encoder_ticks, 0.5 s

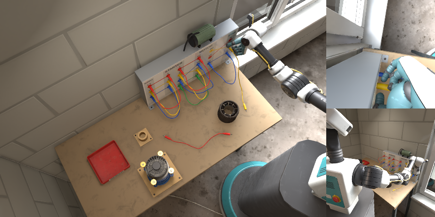R joints 52 28 54 26 -89 130, 636 -484 162, 75 36 -56, -41 -42 -81, 12, tips 15 29 106, 17 67 108, 7 43 69, -10 41 60, -22 40 54. Torso joints 422. Base. Camera 457 435 1418, 23 -32 -92, -87 -49 -5
2637,2371,2664,2340,1035,3532,12,15,29,106,17,67,108,7,43,69,-10,41,60,-22,40,54,422,0,0,2048

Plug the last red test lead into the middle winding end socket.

2571,2406,2786,2389,982,3571,11,16,29,107,17,65,108,7,43,74,-10,40,65,-22,40,58,422,0,0,2048
